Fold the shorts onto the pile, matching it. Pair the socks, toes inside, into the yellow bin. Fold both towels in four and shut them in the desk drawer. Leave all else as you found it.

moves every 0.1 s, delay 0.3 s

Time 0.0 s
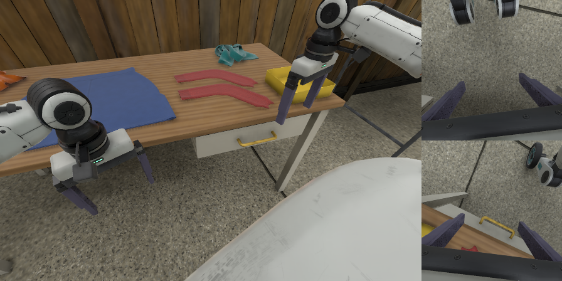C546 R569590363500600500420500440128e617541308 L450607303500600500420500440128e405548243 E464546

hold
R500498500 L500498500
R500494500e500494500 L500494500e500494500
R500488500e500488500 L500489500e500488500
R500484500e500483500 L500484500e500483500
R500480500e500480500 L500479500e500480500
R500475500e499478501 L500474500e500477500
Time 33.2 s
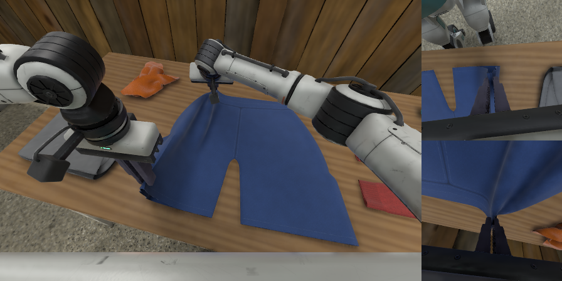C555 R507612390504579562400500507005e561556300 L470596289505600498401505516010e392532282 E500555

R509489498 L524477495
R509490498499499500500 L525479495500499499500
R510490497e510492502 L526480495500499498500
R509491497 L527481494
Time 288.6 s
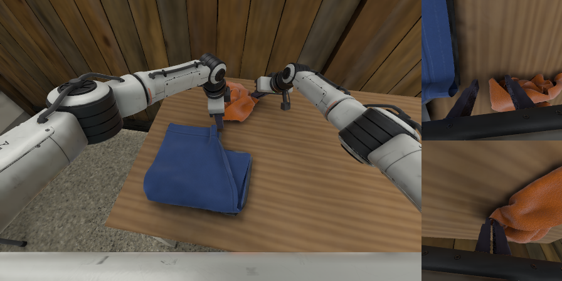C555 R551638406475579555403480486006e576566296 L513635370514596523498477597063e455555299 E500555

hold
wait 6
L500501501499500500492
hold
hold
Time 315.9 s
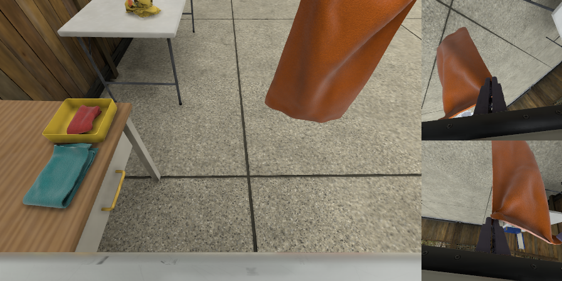C555 R603518351497558581400500496005e637532254 L550518362528571564435465568003e468498288 E500555

R499500501500499500500 B507500554
L499500500500499500500 B508501559
R499500500 B509501564
B510501568
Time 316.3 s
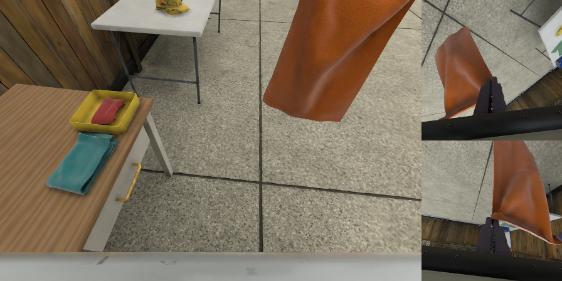C555 R603518351497559581400500496005e636532255 L550518362528571564436465568003e468498288 E500555

B511500571
R499499500 L499500500 B511500574
B511501577
B511501579
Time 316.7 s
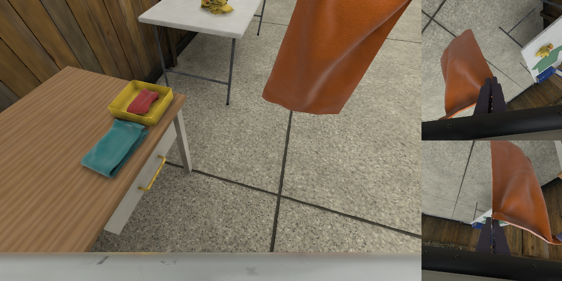C555 R603518351496559581400500496005e635532259 L550518362528571564435465567003e466498288 E500555

B511501581
B512501582
B512501582
B512501582
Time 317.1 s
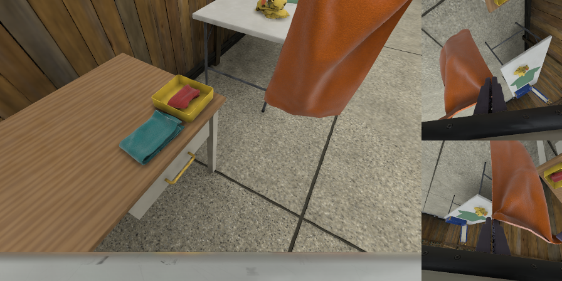C555 R603518351496559581400500496005e636532255 L550518362528571564435465567003e468498288 E500555

L499499500 B512501582
B512501581
B511501579
B511501576
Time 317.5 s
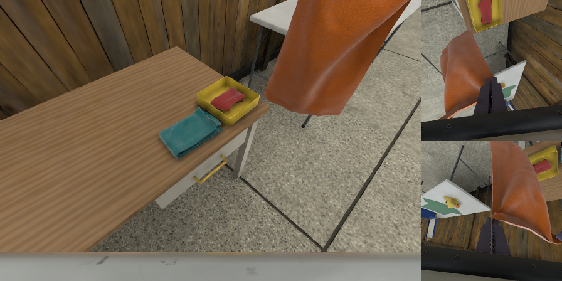C555 R603518351496559581400500496005e636532255 L550518362528571564435465567003e468498288 E500555

B510500573
B510500571
L501500499 B510501567
B509501563
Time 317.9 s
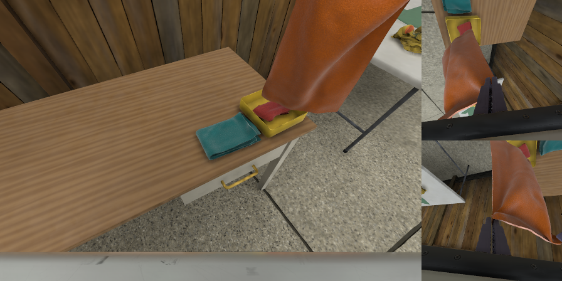C555 R603518351496559581400500496005e636532255 L549518362528571564435465567003e468498288 E500555

B508500558
B508500554
R501500499 B507500548
B506501542
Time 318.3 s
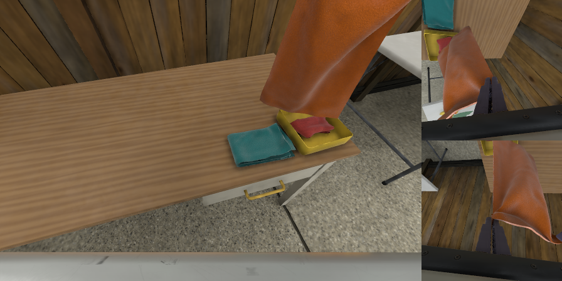C555 R603518351496559581400500496005e636532255 L550518362528571564435465567003e468498288 E500555

R501500499 B505501537
L501499499 B504500531
B504500524
R501500499 B503500518
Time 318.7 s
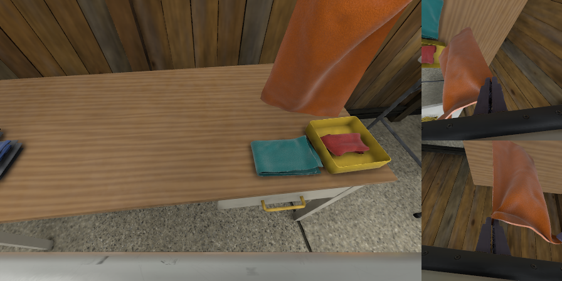C555 R603518351496559581400500496005e636532255 L550518362528571564435465567003e468498288 E500555

R501499499 L501500500 B502500511
B500500505
hold
R500500499
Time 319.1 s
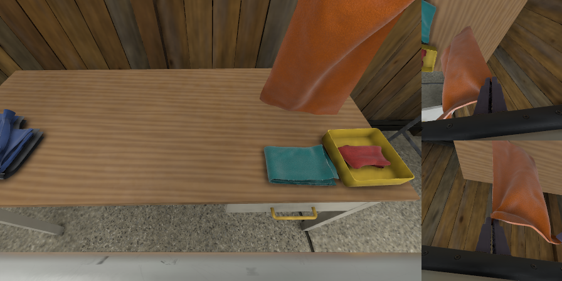C555 R603518351496559581400500496005e636532254 L550518362528571564435465567003e468498288 E500555

hold
hold
hold
hold
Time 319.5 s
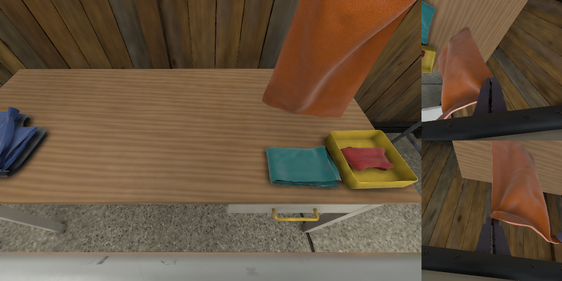C555 R603517351496558581400500496005e637532255 L550518362528571564435465567003e469498288 E500555

L500500500
hold
hold
hold
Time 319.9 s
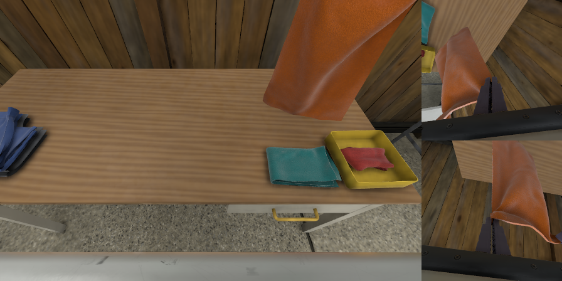C555 R603518351496559581400500496005e637532254 L550518362528571564435465567003e469498288 E500555

hold
hold
hold
hold
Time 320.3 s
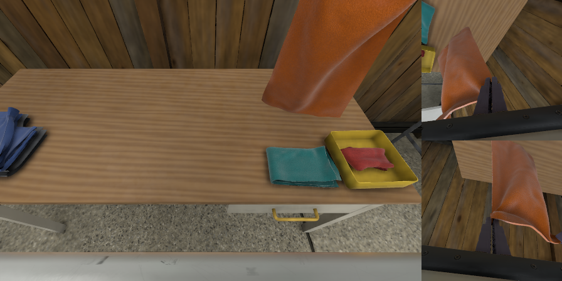C555 R603518351496559581400500496005e637532254 L550518362528571564435465567003e469498288 E500555

hold
hold
hold
hold
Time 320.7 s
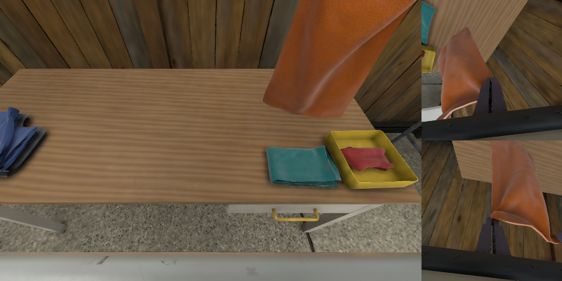C555 R603518351496559581400500496005e637532254 L550518362528571564435465567003e469498288 E500555

hold
hold
hold
hold
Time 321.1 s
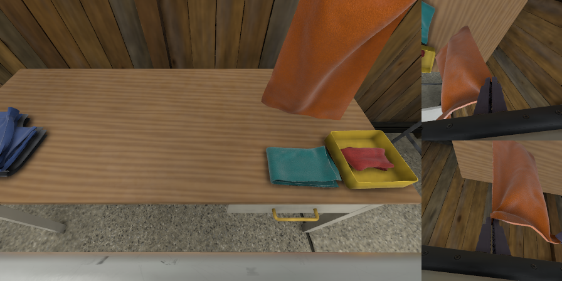C555 R603518351496559581400500496005e637532254 L550518362528571564435465567003e469498288 E500555

hold
hold
R494500501 L494500500500501501500
R488500502499500501500 L487500500500502503500
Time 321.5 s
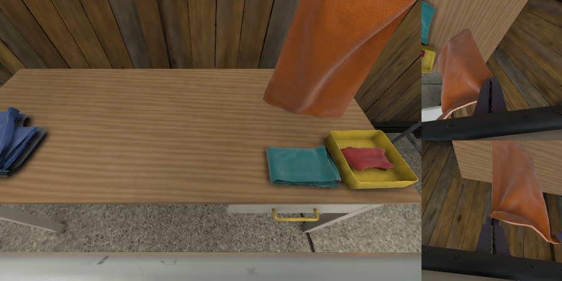C555 R603518351496559581400500496005e637532254 L550518362528571564435465567003e469498288 E500555

R481500504498500502500 L480501500500504504500
R477501505497500503500 L475501500500505506500
R474501506497499503500 L474501500500506506500
R474501506497499503500 L474501500500506506500
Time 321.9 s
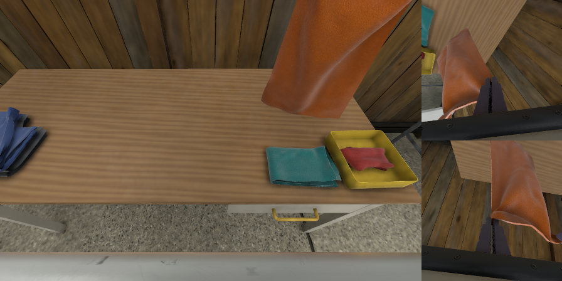C555 R601518351496559581400499496005e636532256 L547518362527572564437463568003e466498289 E500555

R475502506498500503500 L473502501500506507500
R475502506498500503500 L474502501500506507500
R475502507497499504500 L474502501501506507500e478498501
R475502507497500504500 L473502502501506506500
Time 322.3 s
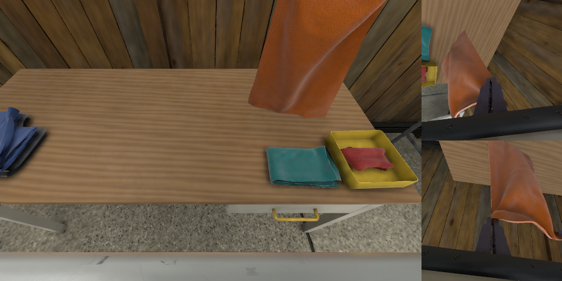C555 R590518354493562578400494495005e631531265 L536518362527574562447458573003e455498292 E500555

R475502507498500503500 L473501502500506506500
R475502508498500503500 L474502502500506507500
R476502509497500504500 L475502503500506507500
R476503508497499504500 L474503503500506507500
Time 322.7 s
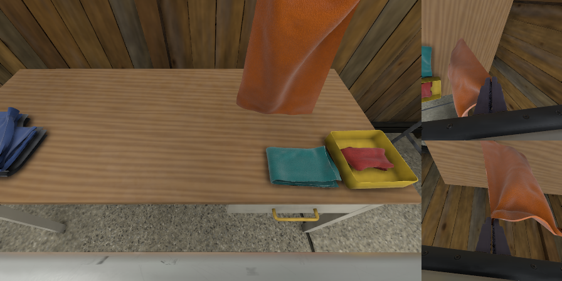C555 R579519357490565575401489496005e626529273 L524519362525576561458452577003e445498293 E500555

R476503508498499503500 L473503503500506507500
R476502509498500503500 L473503504501506507500
R476502510497500504500e485494512 L474503504501506507500e483500497
R476503510497500504500 L474503504500506507500
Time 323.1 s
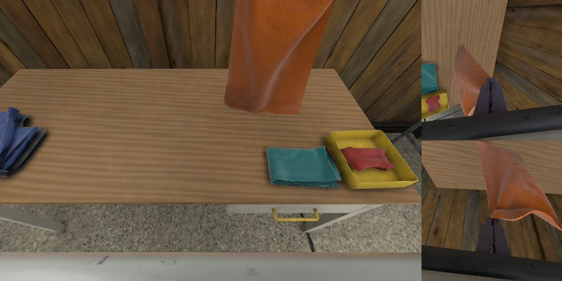C555 R568520360486568572401484496005e619528280 L513520363522578558471448580003e437499293 E500555

R477503509498500504500 L474502503500506507500
R477503509498500504500 L474503505500506507500
R477503510498502504500 L475503506500507506500
R478503511498504504500 L475504507500507505500
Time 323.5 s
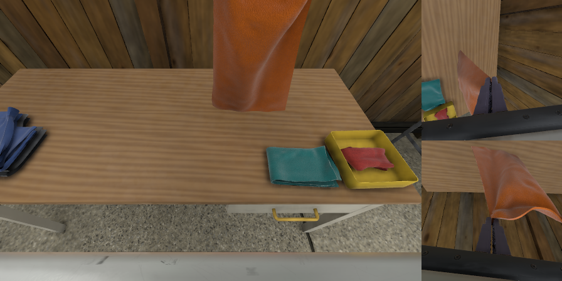C555 R557521365483570569402479497005e612526286 L501521365520580557484445582003e429500292 E500555

R478504511498504504500 L475504508501507505500
R479504512498504505500 L476504509501507505500
R481504512498504505500 L478505511500507505500
R482505512498505504500 L478505513500507505500
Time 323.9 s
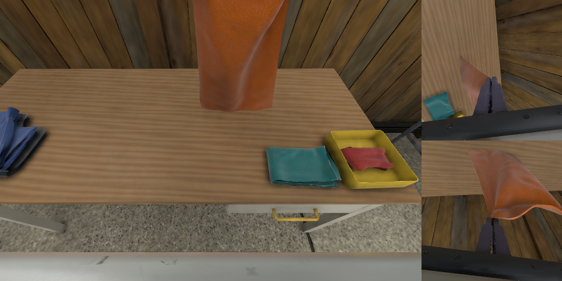C555 R547523369481572567404474501005e604525291 L489523368518581555498444583003e423502291 E500555

R482505512498505504500 L478505513501507504500e491503498
R482505512498504504500 L478506513501506504500e492502498
R483505512498504504500 L479505514501506504500
R484506512498504504500 L480506515501506504500
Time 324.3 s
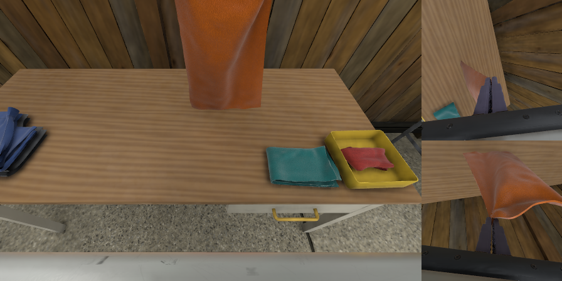C555 R538525374481573565406468509005e596524295 L479525372518582554512444582003e418505291 E500555

R487505510499504503500 L484505512501505504500
R491503507499503502500 L489503508500504503500
R496501503500501502500 L494501504
R499500501
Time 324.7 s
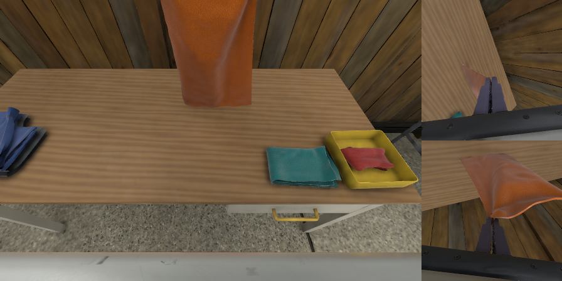C555 R530528380480575564409463516004e588524298 L469528379518583553523444580003e416507291 E500555

hold
hold
hold
R500500500499501500500
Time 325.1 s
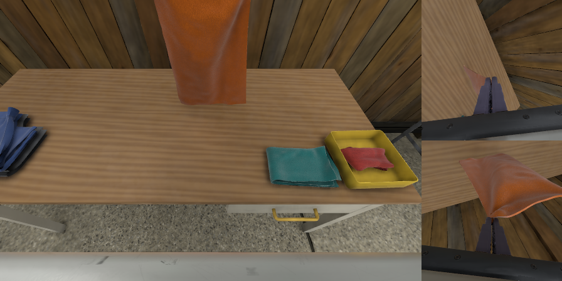C555 R528528382480574564410461518004e586524299 L466529381518583552527445579003e416507291 E500555

hold
R500500500500500500500
hold
hold
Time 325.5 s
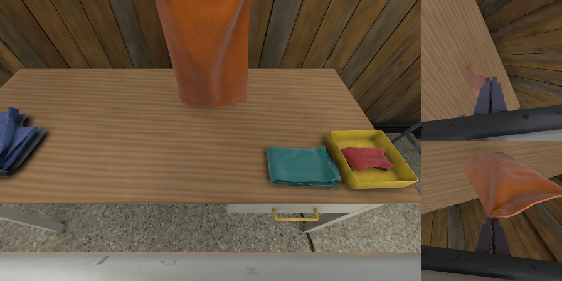C555 R528528382481575564410461519004e585524299 L466529381518583552527445579003e416507291 E500555

hold
hold
hold
hold
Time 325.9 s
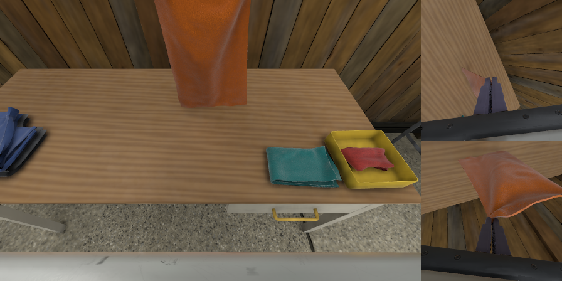C555 R528528382481575564410461518004e585524299 L466528381518583552527445579003e416507291 E500555

hold
hold
hold
hold
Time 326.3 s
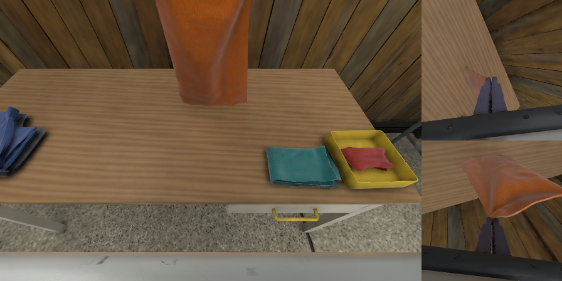C555 R528529382481575564410461518004e585524299 L466528381518583552527445579003e416507291 E500555

hold
hold
hold
hold
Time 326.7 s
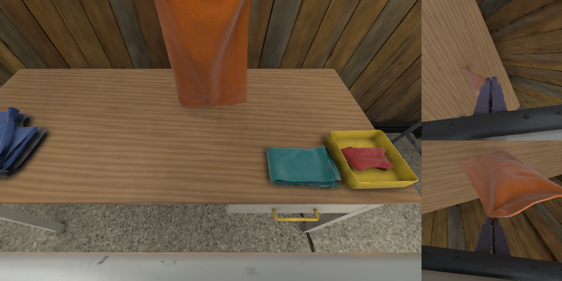C555 R528529382481575564410461518004e585524299 L466529381518583552527445579003e416507291 E500555

hold
hold
hold
hold
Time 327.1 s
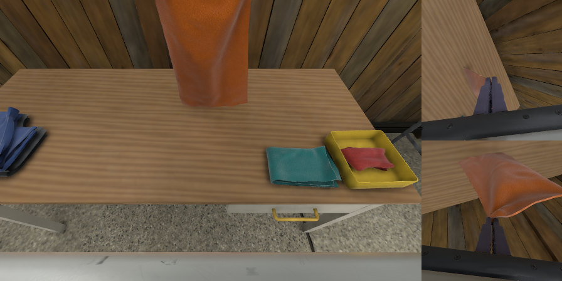C555 R528529382481575564410461518004e585524299 L466529381518583552527445579003e416507291 E500555

hold
hold
hold
hold
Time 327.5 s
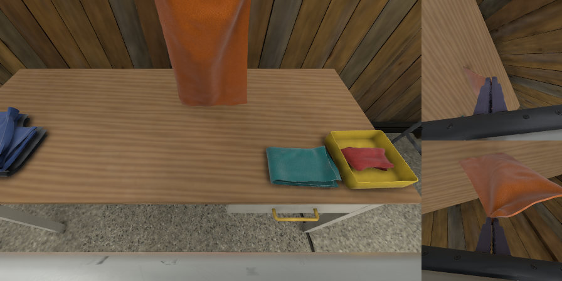C555 R528529382481575564410461518004e585524299 L466529381518583552527445579003e416507291 E500555

hold
hold
hold
R500505499 L500505500
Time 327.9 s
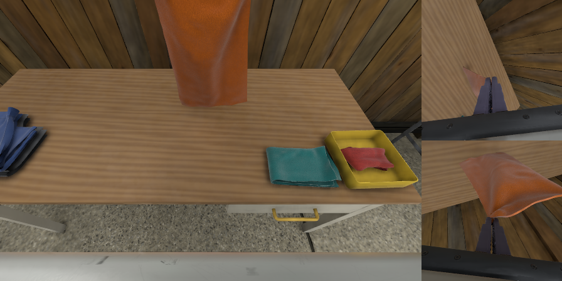C555 R528529382481575564410461518004e585524299 L466529381518583552527445579003e416507291 E500555

R500511499499500500500 L499511499499501500500
R500518498498500500500 L497518498
R499522496498500500500 L497522497498501500500
R499524495497501500500e508510498 L497523495
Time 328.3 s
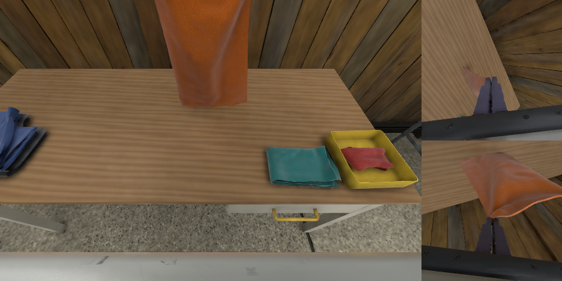C555 R528529382481575564410461518004e586524299 L466529381518583552527445579003e416508291 E500555

R500524493497501500500e508510498 L497523493497500500500
R500522490497500500500 L497523490497500500500
R499521489497500500500 L498522488497501500500
R499519485497500500500 L498519485497501501500e488505495
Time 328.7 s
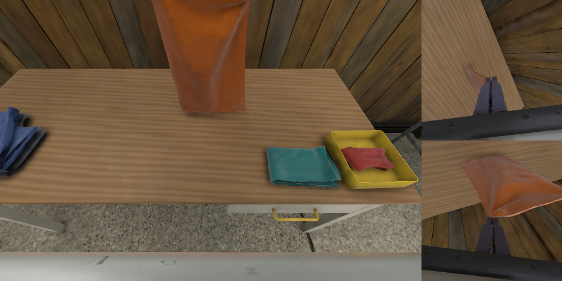C555 R527539380481577561410462520004e588529299 L465538379519584550528446580003e411512291 E500555

R500518482496500500500 L499517482496501500500
R500515479 L500514480497500500500
R499514479497500500500 L499514479497500500500
R499513479496500500500 L499514478497501500500
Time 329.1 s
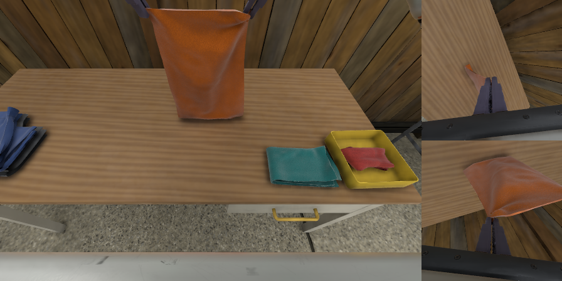C555 R527547376481579559410463521004e592534298 L464547375519586547528449582003e406516289 E500555

R500513479496500500500 L499514478496501500500
R500513479497499500500 L499514479496500500500
R500515479497499500500 L500514480497500500500
R499515479497500500500 L500515479497501500500
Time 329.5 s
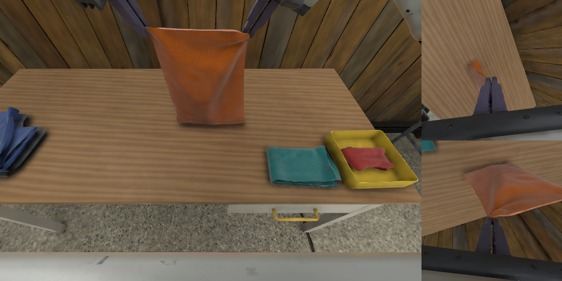C555 R527555366481582555410464523004e595538296 L464554365519588543529453583003e400519286 E500555

R499515479496500499500 L499515479496501500500e491502493
R500514480496500499500 L499514480496500500500
R500514480497500500500 L500514480497500500500
R500515479497500500500 L500515479497501501500
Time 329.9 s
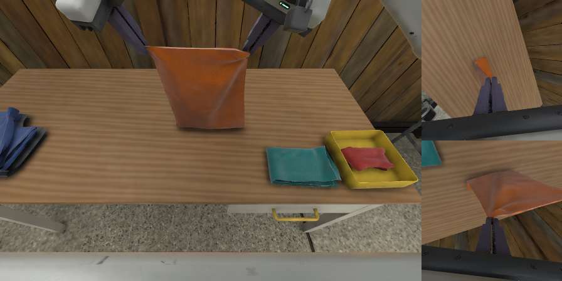C555 R527561356480584551410464523004e599543295 L464561356519590539529457585003e395522283 E500555

R500515479496500500500e508505495 L500514479496501501500
R500515479496500500500 L499515479496500500500
R500514480497500500500 L500515480497500500500
R500514480497500500500 L500515480497500500500
